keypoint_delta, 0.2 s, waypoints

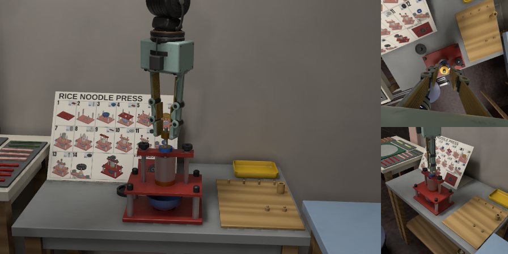R -54 393 1251, 0 100 0, 87 0 -50, 38. Camera 1406, 1 30 96, 100 -3 0

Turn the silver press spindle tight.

R500500500496499489506499512
